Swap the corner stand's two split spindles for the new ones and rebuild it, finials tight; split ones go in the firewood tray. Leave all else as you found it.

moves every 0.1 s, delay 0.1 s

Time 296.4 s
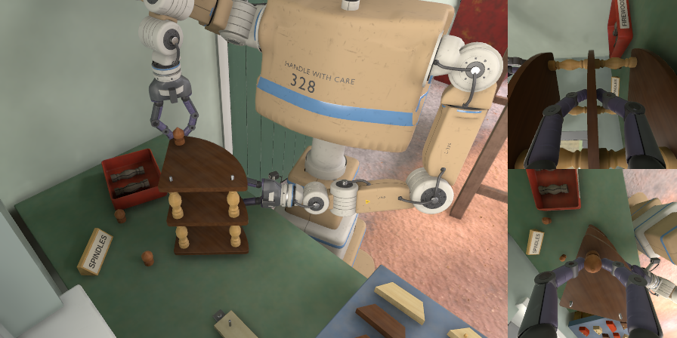C541 R454627430500600499599500517020t500482646i500519646e428551475 L481667419401500511500600500006t500511645i500489646e606653407

R502500501501558500500
R502500501500557500500
R502500501500556500500
R502500500500557500500
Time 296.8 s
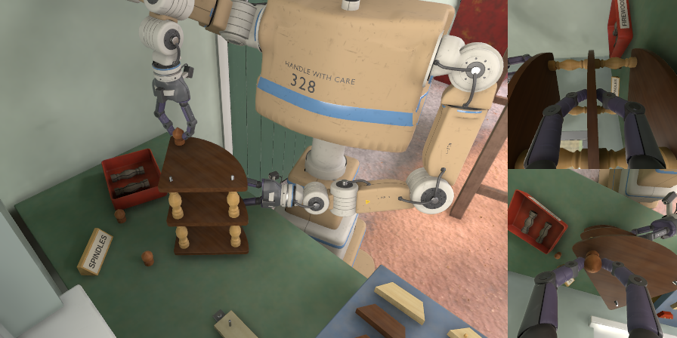C541 R454627430500600500578499438020t500482646i500519646e428552475 L481667419401500511500600500006t500511645i500489646e606653407

R502499500501557500500
R502499500501556500500
R502500500500557500500
R502500501500553500500
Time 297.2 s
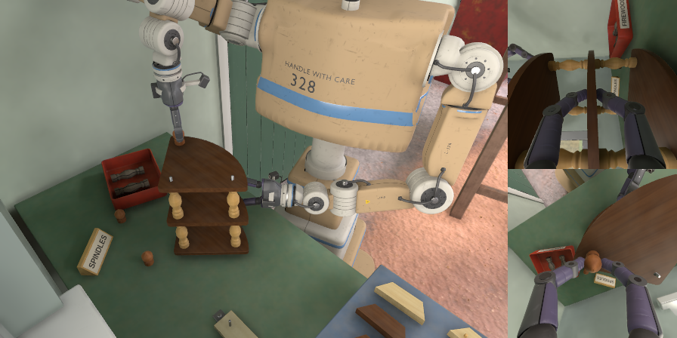C541 R454627429500600500506500400020t500482646i500519646e428552475 L481667419401500511500600500006t500511645i500489646e606653407

R501500501500533500500
R501500501500513500500
hold
hold
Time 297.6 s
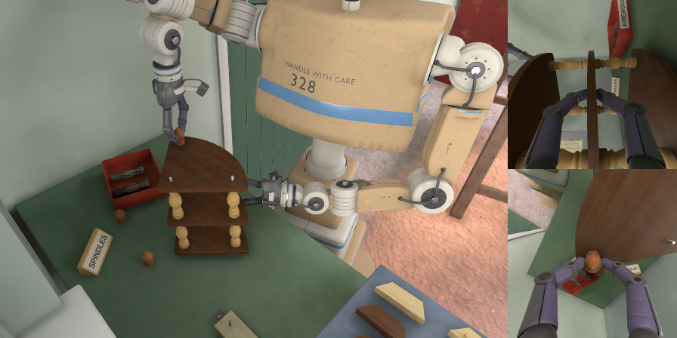C541 R454627429500600499476500403020t500482646i500519646e428552475 L481667419401500511500600500006t500511645i500489646e606653407

Rt500514495i500477491 Lt500479489i500531482
Rt500505499i500492498 Lt500471482i500541471
Rt500499500i500501500 Lt500470481i500542469
Rt500497500i500503500 Li500542469
Rt500495500i500505500
Rt500494500i500505500
hold
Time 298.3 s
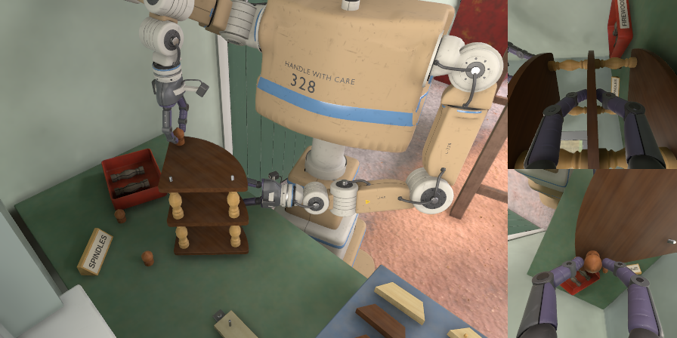C541 R454628430500600500476500403033t500475646i500525647e427552475 L481667419401500511500600500005t500511645i500489646e606654407

Rt500498500i500501500
R502498500500496501500e503494500
R502498500500476501500e508483503
R502498501500456500500e512476506
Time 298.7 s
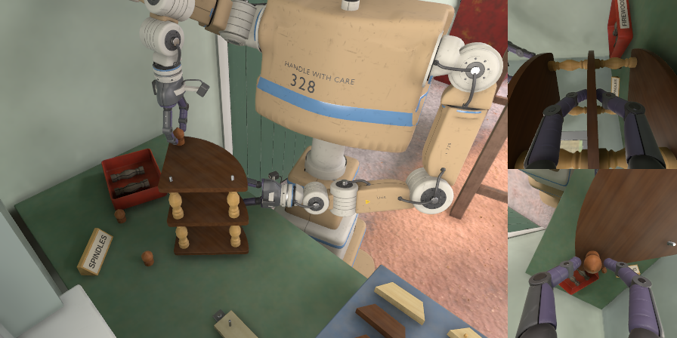C541 R454628429500600500490500401034t500474646i500525647e429549475 L481667419401500511500600500005t500511645i500489646e606654407

R502498501500445500500e510482505
R501498501500444500500
R501499501500443500500
R501499500500444500500e501497500
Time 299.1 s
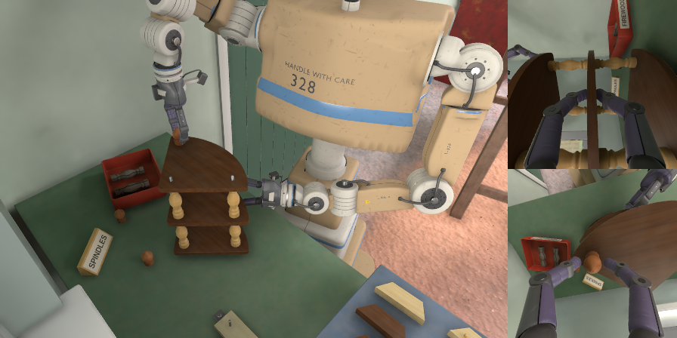C541 R454627430500600500566500425034t500474646i500525647e431545477 L481667419401500511500600500005t500511645i500489646e606654407

R502499500500443500500
R502498500500444500500
R502498501500443500500e502497500
R501498501500443500500
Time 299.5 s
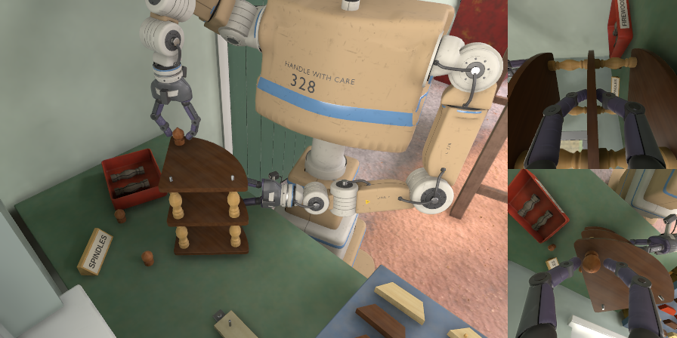C541 R454627430500600500600500498034t500474646i500525647e432543477 L481667419401500511500600500005t500511645i500489646e606654407

R501498501499443500500
R502499500500444500500e501497500
R502499500500443500500
R502499500500443500500
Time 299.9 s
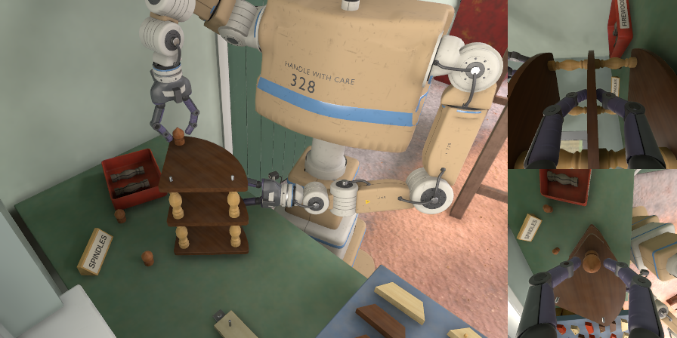C541 R454627429500600500568500573034t500474646i500525647e433542477 L481667419401500511500600500005t500511645i500489646e606654407

R501499501500443500500
R501498501499444500500
R502498501499444500500
R502498501500443500500
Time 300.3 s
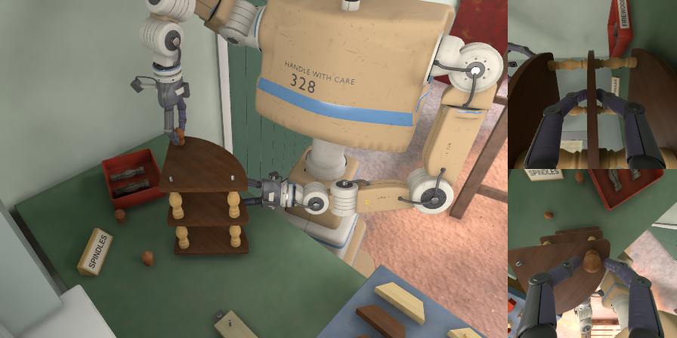C541 R454627430500600500481500598034t500474646i500525647e433542477 L481667419401500511500600500005t500511645i500489646e606654407

R501499500500442500500e503496499
R501499500500444500500
R502498501499443500500
R502498501499443500500
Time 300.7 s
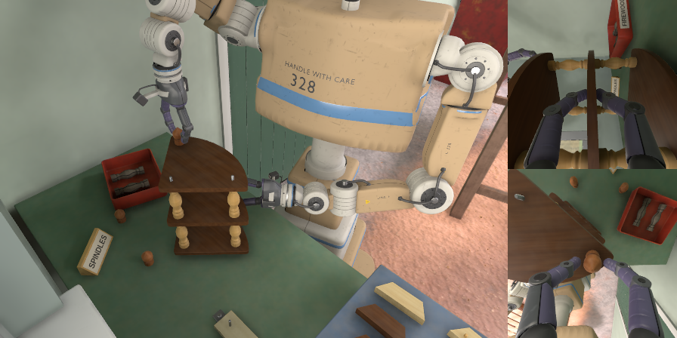C541 R454627430500600500420500560034t500474646i500525647e434541477 L481667419401500511500600500005t500511645i500489646e606654407

R501499501500443500500e502497500
R501499500500443500500
R502498500500443500500
R502498501500446500500
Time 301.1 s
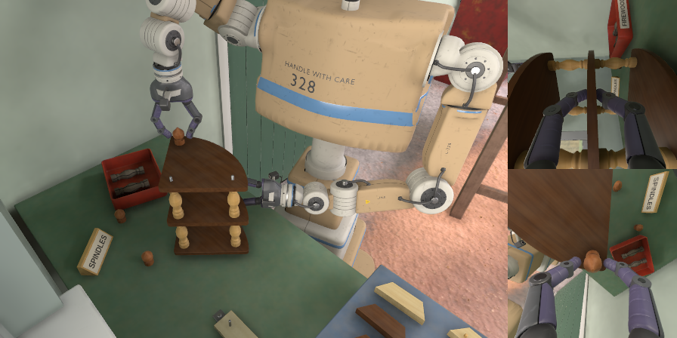C541 R454628429500600500402500480034t500474646i500525647e434540478 L481667419401500511500600500005t500511645i500489646e606654407

R501498501500467500500
R501498500500488500500
Re501498500
R502499501
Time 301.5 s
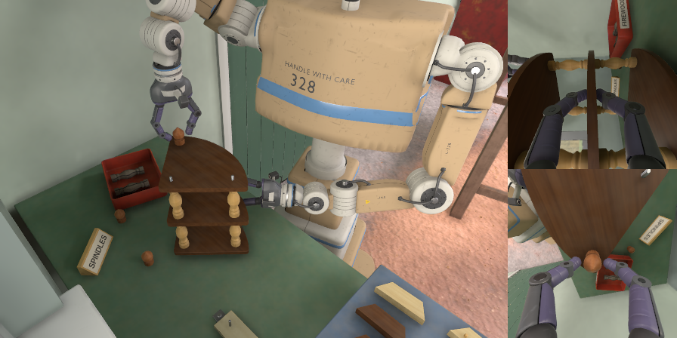C541 R454627429500600500412500452034t500474646i500525647e435540478 L481667419401500511500600500005t500511645i500489646e606654407

hold
Rt500505500i500495500
R502498500
R501497500t500505500i500495500
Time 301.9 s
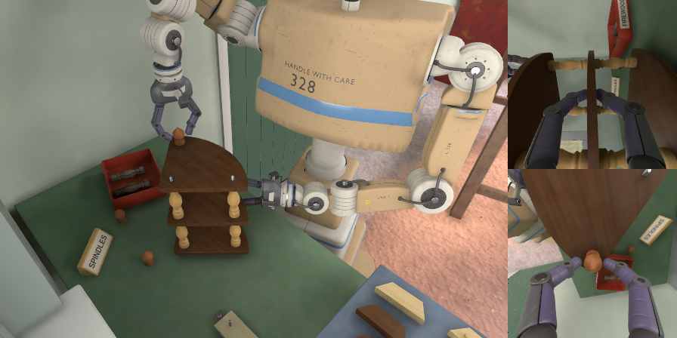C541 R454627430500600500412500453028t500478646i500522647e435540478 L481667419401500511500600500005t500511645i500489646e606654407

R501497500t500505500i500495500
R502498500500504500500t500502500i500500499
R502498500500522500500t500510497i500486495
R501498501500542500500t500519492i500471487
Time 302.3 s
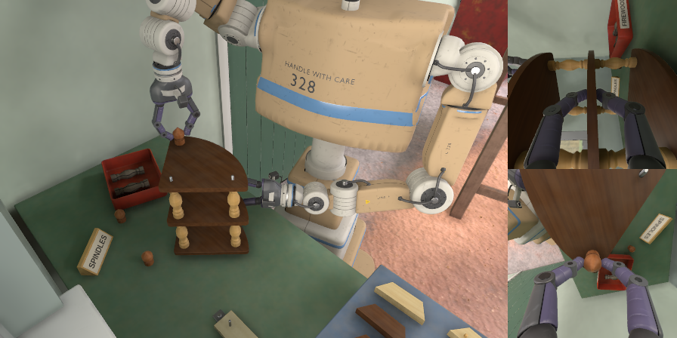C541 R454627429500600500406500465023t500480646i500521646e435540478 L481667419401500511500600500005t500511645i500489646e606654407

R501498501500552500500t500526487i500462479e499501500
R502498501500553501500i500464480
R502498501500554501500t500526487i500463480
R502498501500553500500
